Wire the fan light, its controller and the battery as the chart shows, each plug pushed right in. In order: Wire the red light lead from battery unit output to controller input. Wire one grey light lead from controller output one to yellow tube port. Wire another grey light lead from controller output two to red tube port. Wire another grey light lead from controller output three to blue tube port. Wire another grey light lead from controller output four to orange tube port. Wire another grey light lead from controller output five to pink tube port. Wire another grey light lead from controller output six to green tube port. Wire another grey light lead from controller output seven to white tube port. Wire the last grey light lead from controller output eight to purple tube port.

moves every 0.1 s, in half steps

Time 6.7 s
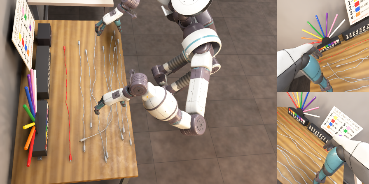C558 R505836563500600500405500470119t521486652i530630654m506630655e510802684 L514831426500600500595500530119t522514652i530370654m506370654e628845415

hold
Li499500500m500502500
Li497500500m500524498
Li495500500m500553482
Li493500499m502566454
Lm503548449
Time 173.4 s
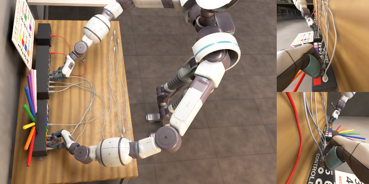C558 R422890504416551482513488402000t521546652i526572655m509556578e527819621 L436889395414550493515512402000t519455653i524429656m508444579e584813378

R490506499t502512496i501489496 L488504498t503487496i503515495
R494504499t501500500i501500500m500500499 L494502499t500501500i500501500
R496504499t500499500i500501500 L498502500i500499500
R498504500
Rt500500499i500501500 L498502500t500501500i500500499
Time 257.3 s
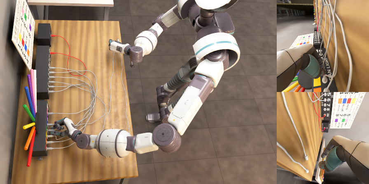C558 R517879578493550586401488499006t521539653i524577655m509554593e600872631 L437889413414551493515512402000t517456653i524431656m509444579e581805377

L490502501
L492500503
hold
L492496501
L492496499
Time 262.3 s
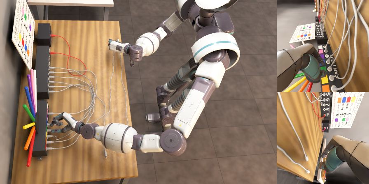C558 R517879578493554584401488499008t521537654i524579655m509554593e610877624 L439880413418551472539512409007t519462653i525423656m509446586e590810374

R502498500498500500500e517508490 L547462498498472500500t502499500i498500499m500500507e578560492
R500500500496498499500e518508488 L554466491498470502500t502499500m500499505e577558496
Re518508486 L560466488500466502500t501499500e575554500
Re518510482 L569474485500462502500e572554503
Re517508480 L573476481500460502500m500500501e571556509
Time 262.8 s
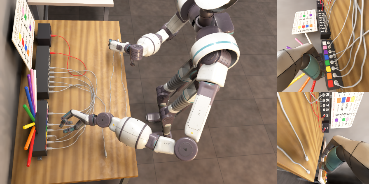C558 R517879578493556583401489499008t521537654i524579655m509554593e614880620 L455872409431551449564512424006t521461653i524423655m509446592e609824372

R500500500502500500500e519508480 L576484478500460502500e565552513
R500500498504500501500e517508480 L576488476498460502500
R498500500504500501500e517508480 L576494474498458502500
R498502498504500501500e517508480 L576498474498458502500
R500502498506500501500e517506480 L574504473498460500500
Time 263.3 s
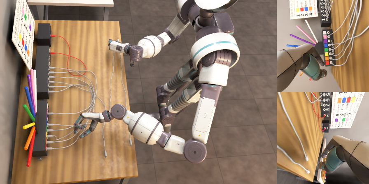C558 R517879578493553584401489499008t521537654i524579655m509554593e619882615 L477869401453550427587512453006t521461653i524423655m509446593e624834374

R502500498506500501500e519506480 L574508473500460500500
R500500500504500501500e519506480 L572512473500458500500
Re519508480 L572518473498458500500
Re519508480 L570522473498460500500
R500500498502500500500e519506480 L570526473498460500500
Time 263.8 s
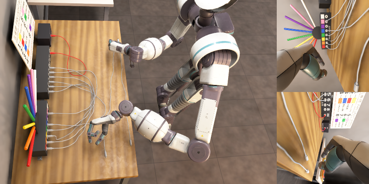C558 R517880578493551586401489499008t521537654i524579655m509554593e624884609 L498872393482550415598513487006t521461653i524423655m509446593e632840378

Re512502487 L566526472498460500500
R500500500 L558528475498462498500
L545528482498468498500
L532522488498476500500
L519516494500486500500
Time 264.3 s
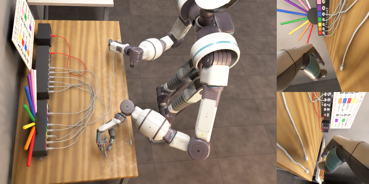C558 R517879578493550586401488499008t521537654i524579655m509554593e626884608 L512878387506549413598513514006t521461653i524423655m509446593e635847384

L508510497500492498500
hold
hold
hold
hold
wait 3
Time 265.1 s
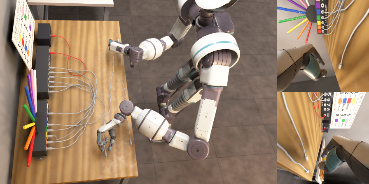C558 R517879578493550586401488499008t521537654i524579655m509554593e626884608 L513879387509549413598512517006t521461653i524423655m509446593e635848385

R500514500500498500500 L500516502500498500500t500502500i500498500
R500532500 L500534502500496502500
R500556500500498500500 L499556504500496502500
R498568500 L499568504500496500500e497524522
R500568502 L499568504500496500500e495520520
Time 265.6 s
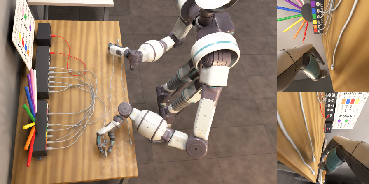C558 R517890578492550586401488498009t521537654i524579655m509554593e629884609 L513890387511550414597513520009t521463653i524421655m509446593e634853389

R498554502498498502500 L498554500
R500534500 L500534500
R502520500 L502520500
hold
Rt505499501 Lt505501501
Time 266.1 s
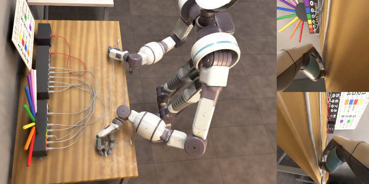C558 R516898578491551586401487497007t517539653i523579655m509554593e631883609 L513897387512549414597513521007t517461652i523421655m509446593e634855392

Rt506498501 Lt506502501
Rt507498501 Lt507502501
Rt506501501i500497500 Lt506500501i500501500
Rt505504501i501493500 L500506498t505497501i501505500
R498504502t505505501 L498508498
Rt504506500i501491499 L498508498t505496501i501506500
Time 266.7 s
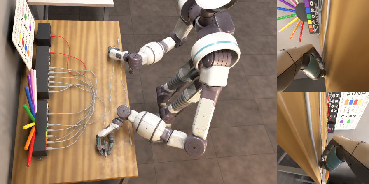C558 R516898578491551586401487497003t517542654i523577656m509554593e631884609 L513897388512549414597513521006t517460653i523422655m509446593e634855392

Rt504508500i501490499 Lt505494500i501507499
Rt504507500i501490499 Lt505493500i501508500
R500506502500500498500t504504500i502489499 Lt504493500i501509499
Rt504508497i502488496m500500499 Lt504494500i501509499
Rt504514495i503481493m500500496 Lt504498499
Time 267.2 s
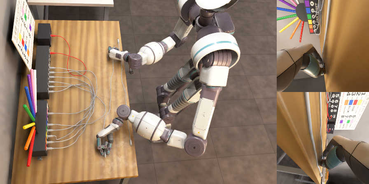C558 R516898578491550586401487497000t518545654i524574657m509554593e631884609 L513897388511549413597514521000t518455654i523425657m509446593e634855392

R500504502t505521492i504476490 L500506498t504492497i502514496m500500499
R502498500t504519493m500500496 L500500498t505485495i504520493m500501496
R500488500m500500496 L500488498t505481494i504525491
R496468499500496500500m500500496e490498513 L497468504502504498500m500500496
R490450499500488500500t504514496i503484495m500500496 L491446511502512500500t504483494i503519493m500500496
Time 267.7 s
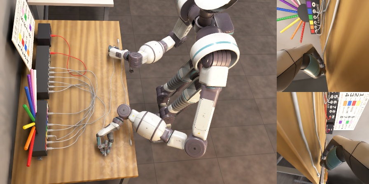C558 R515893578488550586401487494000t518546653i524572656m509554585e630884610 L512893388510550414597513518000t519454653i524429656m509446588e634854390

R478440495500480500500t503510498i502489497m500500496 L478434527502520502500t503489497i502512496m500500496
R465436491502472502500t503510497m500500496 L468434540502528502500t503490497i502510497m500500496
R449440489503466504500t503512496i502487496m500500496 L457442553502532502500m500500496e487472476
R439452488505464505500t503514496i502485496m500501497 L450454560502534502500t503488497i502513496m500500496e480476481
R431464487507466505500t503516495i502483494m500501498 L445462565504534503500t503486496i502515495m500500496
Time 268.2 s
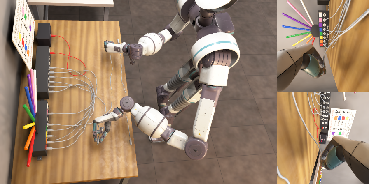C558 R502878575464547581407485467000t519545653i524572656m509555580e622880622 L500877401485551415599515492000t519455653i524428656m509446582e632848384

R425472486507466505500t504518495i503482494e446472557 L443472567504536503500t503484495i502517494m500499497
R423476484507464507500t504520494i503480493m500501499e446468561 L441476567504536503500t503482494i503519493
R421480484505462507500t505522492i504479492e449464562 L441482567504536503500t504481493i504520492m500498499
R421488486503462506500t504522492e452462560 L439486569504536503500t504480493i504521492
R419488487503464506500e452458560 L437486566503536504500
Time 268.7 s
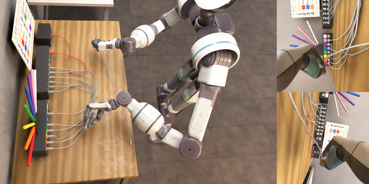C558 R480871570437539567423483438000t518546653i526571656m509556578e608872636 L483871420458552425591518461000t518454653i525429656m509444579e624846384

R419492487501462506500t504520493e452454558 L439490569503536504500
R417490489497462504500e450450558 L439490569504538503500
R418494491496462501500e446448555 L437494568504538503500
R416492491494462501500e443442553 L435492566504536503500
R414496491492462497500 L435496564504536503500
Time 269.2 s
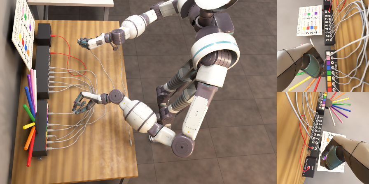C558 R458869565418538542448480417000t517546653i526571656m509556578e593859649 L465869439436552444573521435000t518454653i525429656m509444579e612844385

R412494491493462495500t507520493 L433494564503538504500
R412498491491460493500 L433500564504538503500
R414498491491460493500 L431500562504536503500
R422498496493466493500 L436500554504532503500
R430504497493470491500 L444504545504528501500
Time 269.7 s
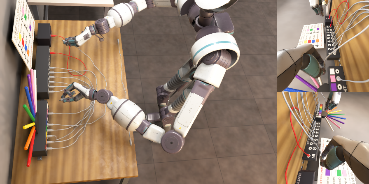C558 R437868561411543515473477406000t518546653i526571656m509556578e574841658 L448868454421551465552523418000t518454653i526429656m509444579e597838387

R436504496493472491500 L449504538504526501500
R442502496495474493500 L449504532504524501500
R448506497497476494500 L452508528502524500500t506480494
R448506499497478494500 L452508526502522502500
R444508499497478496500 L449510522504522501500
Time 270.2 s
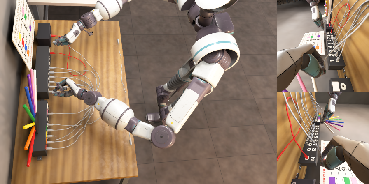C558 R421869558412548491496474404000t518546653i526571656m509556578e555820659 L434869465415550485531526409000t518454653i526429656m509444579e583829388

R442514498497474496500 L443514519502524500500
R442514498499474496500e431440461 L438514512502526500500
R449516501498478498500t508521493e445468458 L447520505502522500500
R468520498500482498500t507517495i501483494e461486463 L462518497502516500500
R484512500500490498500t507511497i500489496e477494477 L482516500500510500500t506484494i501517494
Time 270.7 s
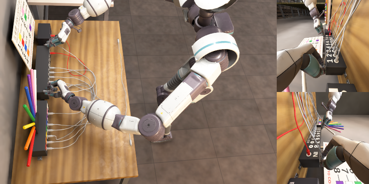C558 R409874557417549474514472405000t519546653i525571656m509556578e539808650 L421874468413549501514528405000t518454653i526429656m509444579e565814393

R494500499500496500500e489496489 L492498497500506500500t506488496i501512496m500500499
Ri501490497 Lt505490497i500510497
Rt502512497
L500502502i501510497
Lt502489497
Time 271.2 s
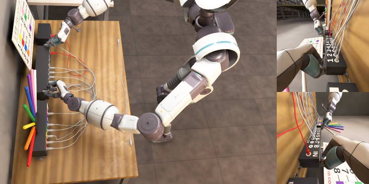C558 R408874557417549472515472405000t522545654i524573656m509556578e538808649 L420874467413549504512528405000t521455653i524428656m509444578e563812393

hold
R500500500
Rt500510497 Lt501491497
R500502498508500501500t499508497i501491497 L500502502498500500500t501493498i501508498m500500501
R499504496518500502500t499506498i501492498m500499502 L500506502494500499500t501494498i501506498m500501502
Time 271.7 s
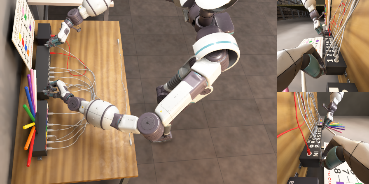C558 R408874557417549475515476404000t521545654i524572656m509556579e538807649 L420874468413549503512527404000t520455653i524428656m509444578e563812393

R499504496518500502500t500506498i501493498m500499503 L500508502492500499500t501495499m500501504
R500508498m500499504 L498510500m500501504
R500510500m500499504 L500510500m500500504
R500510500 L500510500m500500503
Rm500500502 L498510500t502495499
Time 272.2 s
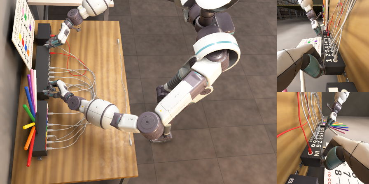C558 R408875557416550477516482403000t519545653i524573656m509554584e536804648 L420875468413549502512524404000t519455653i524427656m509445584e562811394

Rt502505499i501493498m500500502 Li501506499m500500502
Lt503496499
Rt503504499m500500502 Lm500500502
Ri501494498
Rm500500502 Lm500501502
hold
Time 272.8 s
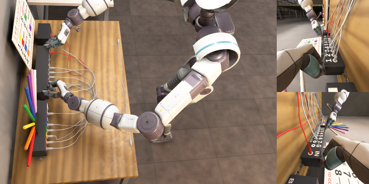C558 R408875557416550477516482403000t519545653i524574656m509554587e536804648 L420876468413549502512524404000t518455653i524427656m509446587e562811394

R497508504494500497500 Lt503497499
R497510506486500496500i501493499m500500501 Lm500500501
R499510506486500498500 Li501505498
hold
R498508502 L498508498
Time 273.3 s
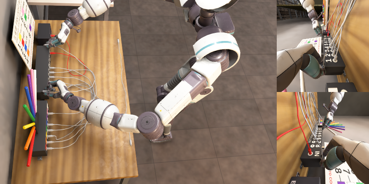C558 R408876557417549474515474405000t519546653i524574657m509554588e538808648 L420876468413549502512524404000t518456653i524427656m509446588e562811394

hold
Rt502503499
Rm500500501 Li501506499
Rt501504499 Lt502496500m500500501
Rt502510498i502487496 Lt503491498i502511497
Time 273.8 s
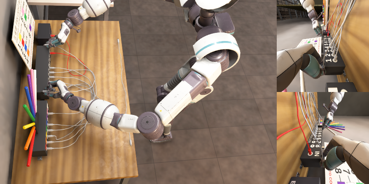C558 R408876557417549473515474405000t519545653i524574657m509554589e538808648 L420876468413549502512524404000t519455653i524427656m509446589e562812394

R498506502t503516495i503481493m500500497 L498506500t503484495i503518494m500500498
R500502502t504522492i505475490m500500496 L500502500t504478492i504524491m500500496
R504494503502500498500m500500496 L502496500
R518484500504500499500i504475491m500500496 L514486500496500499500m500500496
R539478497506500501500t504520493m500500496 L530474500494500499500t504483495i503519494m500500496
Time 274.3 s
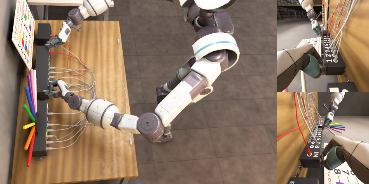C558 R410874557417550474515476404000t517547653i527572656m509554584e538806650 L421875468413550501512523403000t518454653i524428656m509446585e563810392

R555478481508500503500t505516495i500480493m500500496 L550476490494500499500t503489497i502513496m500500496
R568490460508498501500t506511497i500486495m500500496 L566488476494500499500t503490497i502512496m500500496
R563506436508498499500t507510498i501488496m500501497 L564506458492500499500t503489497m500499497
R545512419508500501500 L548514440492500499500t503488496i502513496
R529522415508500501500m500501499 L529524433494500497500t503487496m500499499
